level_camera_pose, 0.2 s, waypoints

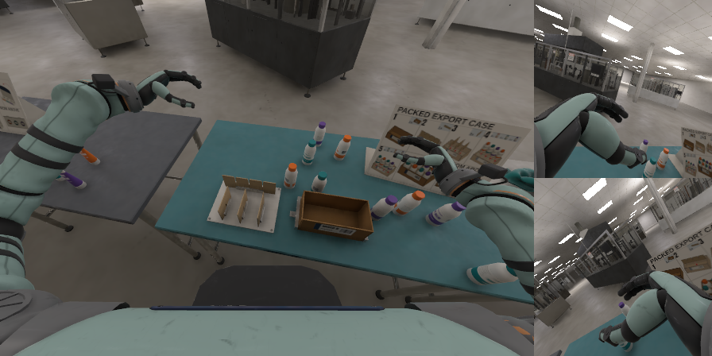R 341 317 329, -81 15 57, 58 2 82, 54, tips 13 5 104, 20 70 106, 5 73 105. L -179 226 423, 93 37 2, -7 23 -97, 54, tips 13 -5 104, 20 -70 106, 5 -73 105. Base. Head 0 53. Camera 650, 0 80 59, 100 0 0
R585579332419515557558502582054t500500500i500500500m500500500 L455556356593537502493523403054t500500500i500500500m500500500 B500500500 E500500

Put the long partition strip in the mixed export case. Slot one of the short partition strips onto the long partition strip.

R572587335415527545548503588033t500513500i500488500m500488500 L457569348579560489465530411033t500487500i500512500m500512500
